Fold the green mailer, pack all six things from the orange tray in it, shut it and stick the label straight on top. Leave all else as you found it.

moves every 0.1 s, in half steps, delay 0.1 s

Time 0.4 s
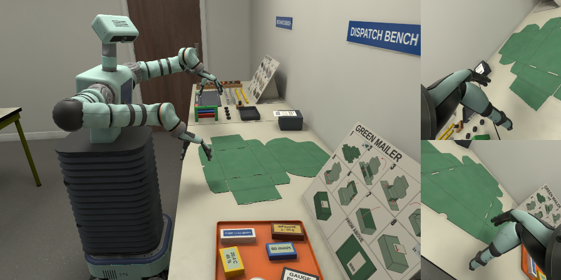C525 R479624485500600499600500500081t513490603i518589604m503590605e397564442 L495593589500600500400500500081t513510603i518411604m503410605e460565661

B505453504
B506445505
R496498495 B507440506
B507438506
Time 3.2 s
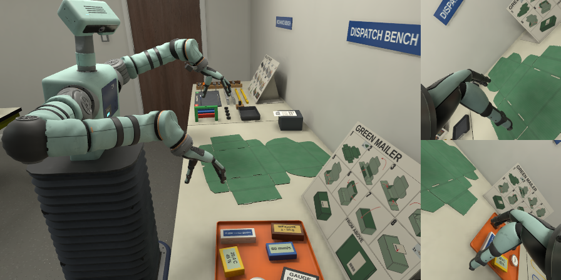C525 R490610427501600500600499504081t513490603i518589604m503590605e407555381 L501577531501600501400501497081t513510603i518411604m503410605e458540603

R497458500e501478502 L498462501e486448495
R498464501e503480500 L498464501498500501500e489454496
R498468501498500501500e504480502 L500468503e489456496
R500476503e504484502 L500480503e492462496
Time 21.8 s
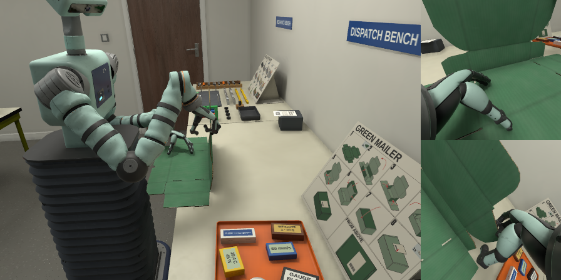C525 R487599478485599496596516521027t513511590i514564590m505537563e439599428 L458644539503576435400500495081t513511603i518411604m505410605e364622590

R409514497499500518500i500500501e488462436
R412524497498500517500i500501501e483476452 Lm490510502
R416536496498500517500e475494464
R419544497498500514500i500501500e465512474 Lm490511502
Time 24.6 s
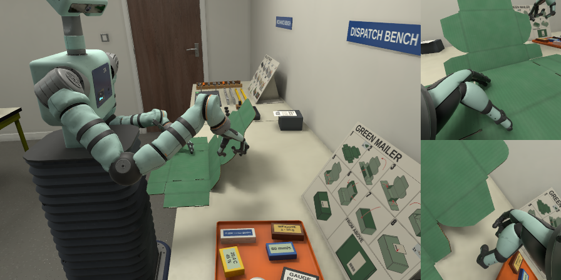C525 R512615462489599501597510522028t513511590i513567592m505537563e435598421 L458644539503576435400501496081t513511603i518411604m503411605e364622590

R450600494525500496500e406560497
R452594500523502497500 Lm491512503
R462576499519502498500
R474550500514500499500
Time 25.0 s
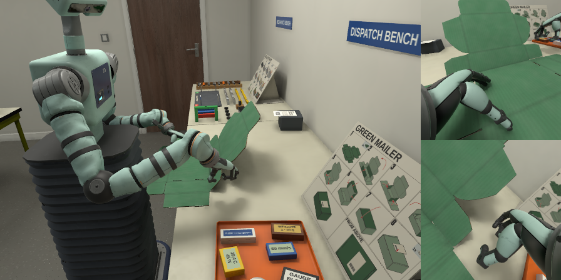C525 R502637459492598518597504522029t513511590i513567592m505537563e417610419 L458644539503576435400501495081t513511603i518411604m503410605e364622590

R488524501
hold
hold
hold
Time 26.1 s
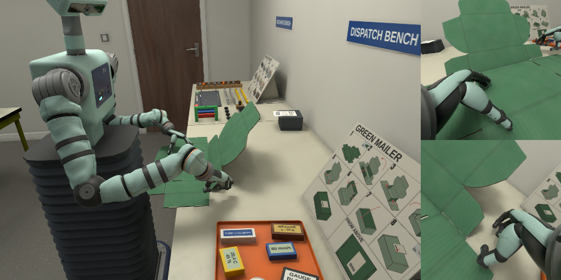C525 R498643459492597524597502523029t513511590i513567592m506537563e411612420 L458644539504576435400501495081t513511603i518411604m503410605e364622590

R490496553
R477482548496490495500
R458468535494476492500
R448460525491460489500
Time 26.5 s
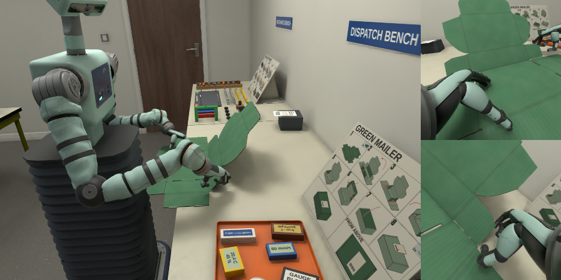C525 R495642467493597523597501525029t513511590i513567592m506537563e410614422 L458644539504576435400501495081t513511603i518411604m503410605e364622590

R445460527487448487500
R453466544486440488500m499500501e508486478
R470474559487436490500i500499499e531486494
R494484568487436493500e555484508
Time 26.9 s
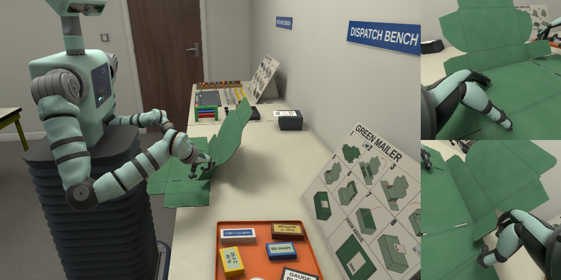C525 R484634473497599512582495558028t513511590i513568592m505537562e408611416 L458644539504576436400501495081t513511603i518411604m503410605e364622590

R514494570487438493500 Lm492513502
R535508564491442495500
R548516556493448498500
R551520544497454500500
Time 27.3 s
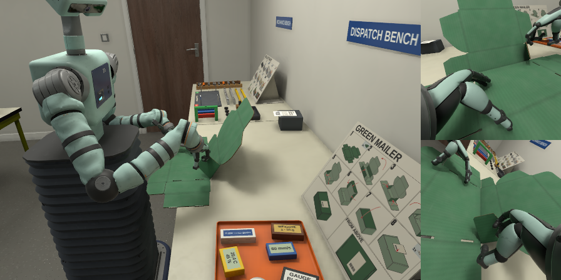C525 R486633487500600502547498588028t513511590i513567591m505537562e423608421 L458644539504576435400501496081t513511603i518411604m503410605e364622590

R546522530500464500500 Lm493513503
R528514516500480500500
hold
hold
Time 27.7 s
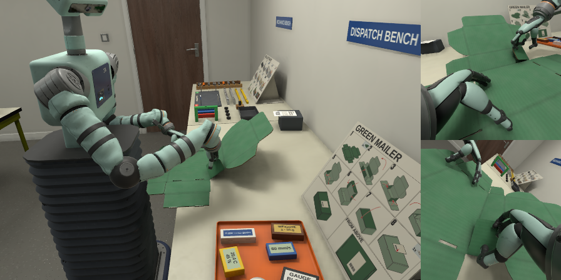C525 R495637494499600500521500598028t513511590i513567591m505537562e434604429 L458644539503576435400501496081t513511603i518411604m504411605e364622590

Ri500501501
hold
hold
R502500499
hold
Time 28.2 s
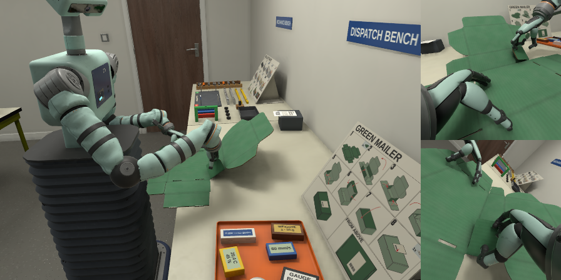C525 R495637494500600500521500598029t513511590i513568592m505537562e434604429 L458644539504576435400501495081t513511603i518411604m504410605e364622590

R502500499 Lm492513502
hold
Ri500500499
hold
R494490492500510500500 L499508496503506510500
R478474479500526500500e468510472 L502484493506514508500
R461454469500532500500 L508470491511526501500m493512502
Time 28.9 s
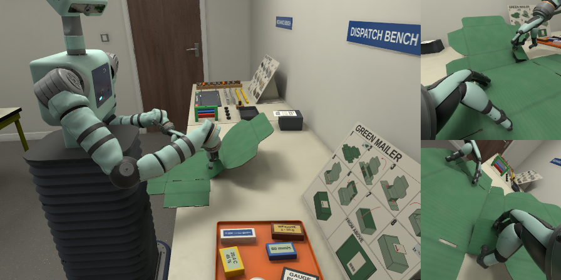C525 R495637493500600500524500597028t513511590i513568591m505537562e433604428 L458644539503577436400501497081t513511603i518411604m502411605e365622590

R447432465500524500500 L517470489515540491500m498505501
R437438481505516496500 L523478490519550483500m503492499e584490554
R425468510512514493500 L523486490523554480500m505489498e586484550
R419498540518516491500 L523490490521554478500m505490498e586480542
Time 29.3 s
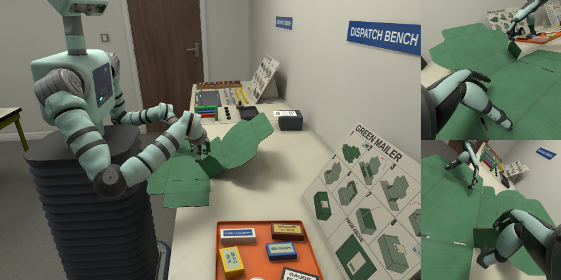C525 R485625487502600501542498591028t513511590i513568591m505537562e425604417 L462639537492584446403507525081t513511603i518411604m496420607e379621600

R418522558521518488500 L523490490520554480500m505495499e583476535
R422532566523520487500 L523490490520552480500
R423534567523522484500 L523490490520552477500
R431530558520520487500 L523492490520552477500
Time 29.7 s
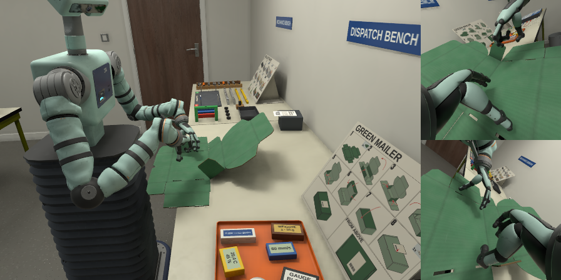C525 R468628498512598516554480582028t513511590i513568591m505537562e404616423 L467638535488593465423513562081t513511603i518411604m503411606e397616607

R446522544517514489500e398524551 L521492488521554478500
R466514528509508493500e433512534 L520492487521554478500
R486506511503504498500 L521492488520552477500
L520492490520548480500e553478487
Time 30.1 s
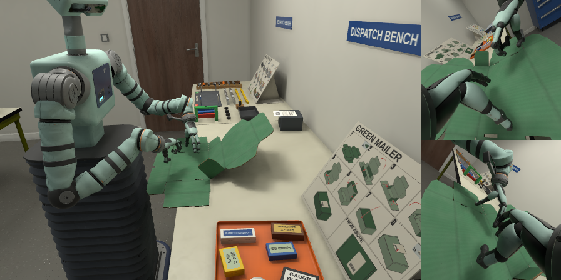C525 R457634508522594526560466572028t513511590i513568591m505537562e382622433 L472637533495599485457511590081t513511603i518411604m503411606e413610609

L515492491517542482500
R497498500 L509492493510528487500
L502496496505512494500
hold
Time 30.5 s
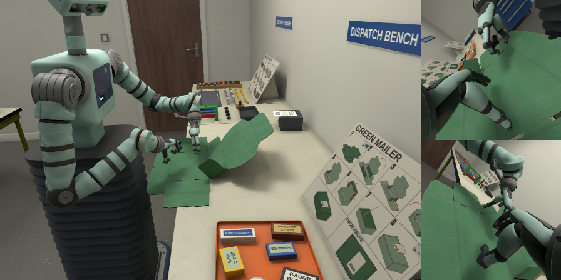C525 R456634509522594526561466572028t513511590i513568591m505537562e381622434 L476636532505600497487504599081t513511603i518411604m503411606e423605607

hold
hold
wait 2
R496496498 L500498500
R494496499
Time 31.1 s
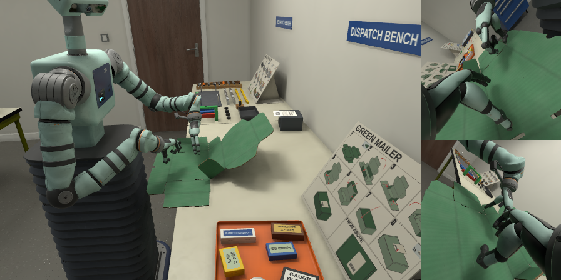C525 R456634509522594526561466572028t513511590i513568591m505537562e381622434 L476636532506600498489503599081t513511603i518411604m503411606e423605606

hold
hold
hold
B496500500
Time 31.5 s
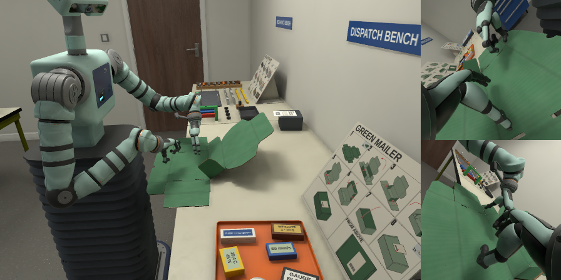C525 R456634509522594526561466572028t513511590i513568591m505537562e381622434 L477636532506600498489503599081t513511603i518411604m503411606e423605606

B483500499
L494496499500500500500 B468500498
R484492499500500497500 B458500498
B455500498
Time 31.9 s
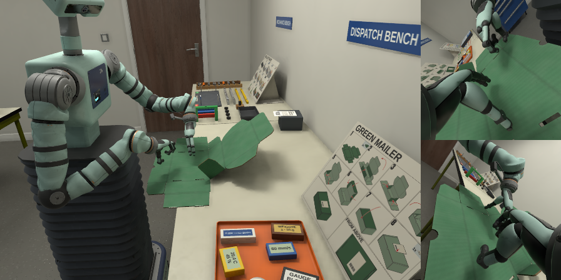C525 R447634508522594526561466572028t513511590i513568591m505537562e373622433 L468637531505600497489503599081t513511603i518411604m503411606e416605606

B460500499
B474500499
R516504501 B490500499
hold
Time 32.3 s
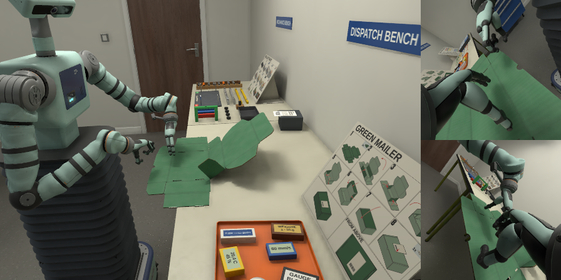C525 R429633507524594526561465571028t513511590i513568591m505537562e357622433 L450635530507600498489503599081t513511603i518411604m503411606e401605605

hold
hold
hold
hold
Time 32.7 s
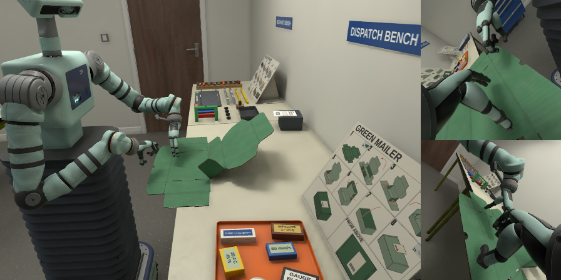C525 R433634507522594526561466571028t513511590i513568591m505537562e357622433 L454637530505600497489503599081t513511603i518411604m503411606e401605605

hold
hold
R504530502 L534510502
R504560505 L566520504
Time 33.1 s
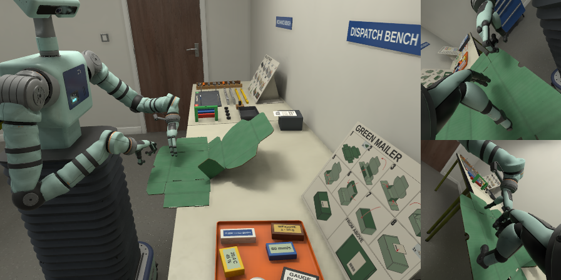C525 R432635507523594526561466571028t513511590i513568591m505537562e356622433 L454637530506600497489503599081t513511603i518411604m503411606e400605605

R502572503501498502500 L586526507
R503572500 L593528506500498500500
R520548500500500500500 L574528504
R533514500 L545526503
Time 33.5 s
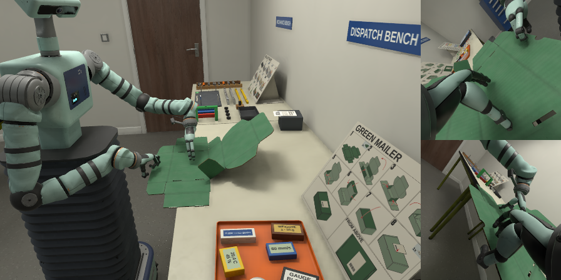C525 R434650508521594526561466572028t513511590i513568591m505537562e356622431 L473643532504600497489503599081t513511603i518411604m503411606e409602597

R524484502497500502500 L520526503
R511464501494498505500i500500501 L504524502
R512450503492496506500t499500500 L498522504
R526444505489492509500e561500511
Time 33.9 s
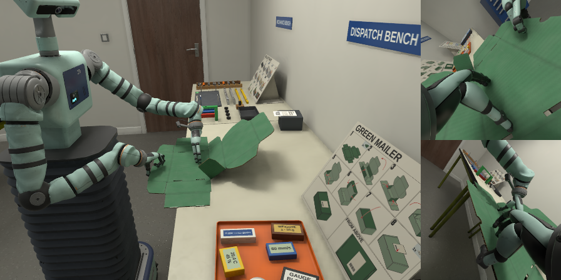C525 R438647508519595524561469573029t514511591i513568591m505537562e362622432 L477646532506600496489504599081t513512602i518411604m503410605e412601593

R544446504486488511500t499501500e587494511 Lt500497501
R558452506484488512500
R566466507483492513500t497503499
R570478506483498513500 Lt501496501m503500501
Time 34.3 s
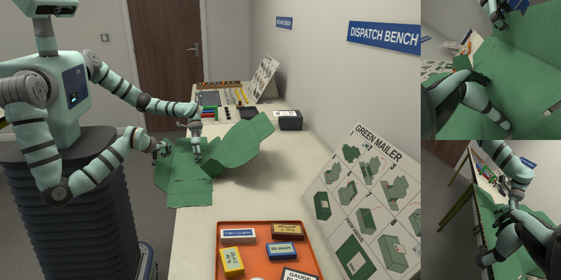C525 R447637509511598515557482580031t516509591i513568592m505537562e378621434 L477646531506600497488504599081t512512602i518411604m502410604e412601593

R572494502484508512500t495504499
R570508499484518512500t495503499 Lt502496501m503501502
R563518497487524510500t495503499 L497520502t501498501m503501502
R549520498494522505500 Lt501500500
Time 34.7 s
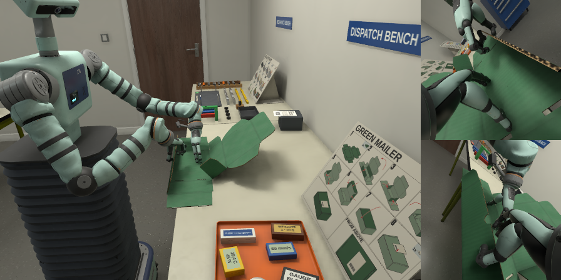C525 R461637509502600502565497576028t515511591i513568592m505537562e396616440 L477646532506600496488504599081t513511602i518411604m502409604e412601593

R506500498500502500500t495502499 Lt501502499m503502502
R463478498505480494500 Lt500503499
R443478488510470490500 Lm503502502
R439486474509470493500t499500500e454508447 Lt500502499
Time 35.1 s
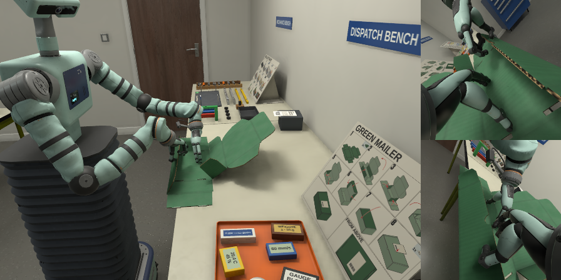C525 R459636508503600503563495578027t511513590i513568592m505537562e396616440 L477646532506600496488505599081t513512601i518411604m503410605e412601593

R453496443504478499500e461498439
R472504415496486505500t501499500e469486428
R483508402492490506500e475478426
R487508404492490506500e481474429 Lt500502499
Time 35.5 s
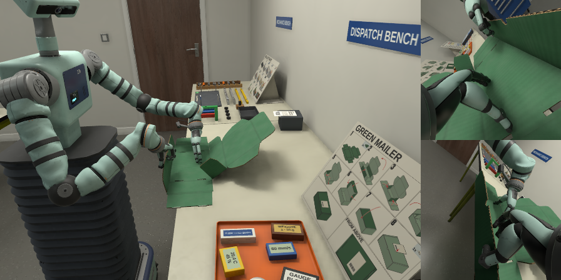C525 R451636494503600505551494586027t511513590i513568592m505537562e388616427 L477646531506600495488505599081t513512601i518411604m503410605e412601593

R508500428492486506500t501499501e506472450 Lm503501501
R533492457494480505500
R549488498497476502500
R553486532498474501500t500499500
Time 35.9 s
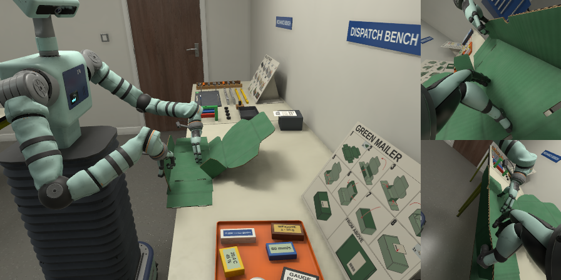C525 R454636481500600500541500591028t513511591i513568592m505537562e389610416 L477646531507600495488506599081t513513601i518411604m503411605e412602593

R536488560500472500500
R515492572500472500500 Lt499501500
R493496569500474500500t500501499 Lm503500502
R481498557500480500500e515506536
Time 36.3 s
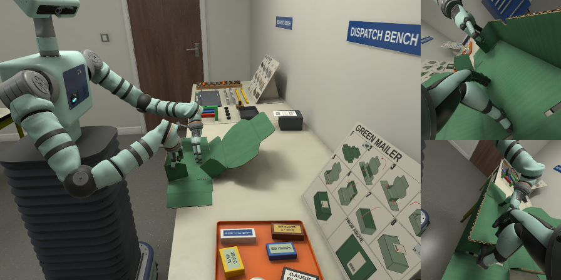C525 R460635494499600500521500598030t513510591i513568592m505537562e403606424 L477646531506600495488506599081t513513601i518411604m503411605e412602593

R486500534500488500500
hold
Rt500501499
hold
